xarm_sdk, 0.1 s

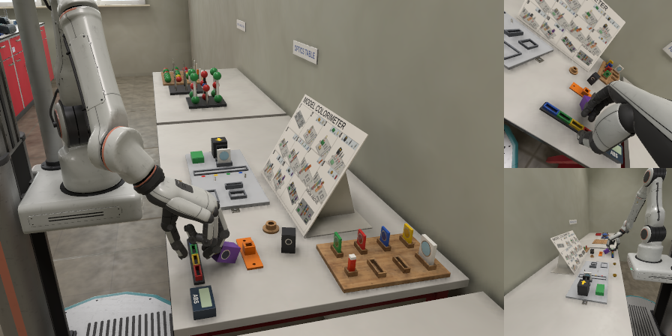R 300 -318 55, 0 -1 -100, 100 0 0, 31, tips 21 40 176, 34 93 178, 9 93 178, -14 57 94, -30 55 84. Base. Camera 248 -1117 592, 21 89 -40, 97 -23 -1
arm.set_servo_cartesian([299.8, -318.3, 54.9, -179.8, 0.4, 90.1])
arm.set_gripper_position(194)
arm.move_thumb(21.2, 40.4, 176.2)
arm.move_index(34.2, 93.0, 177.7)
arm.move_middle(9.0, 92.8, 177.7)
arm.move_ring(-14.2, 57.4, 93.8)
arm.move_little(-30.3, 55.4, 84.2)
base.move(0.0, 0.0, 0.0)

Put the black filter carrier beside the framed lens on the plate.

arm.set_servo_cartesian([301.2, -317.9, 44.9, -179.8, 0.4, 90.1])
arm.set_gripper_position(197)
arm.move_thumb(21.1, 40.2, 176.0)
arm.move_index(34.2, 92.8, 177.7)
arm.move_middle(9.1, 92.1, 177.5)
arm.move_ring(-14.1, 57.3, 93.9)
arm.move_little(-29.6, 55.4, 84.6)
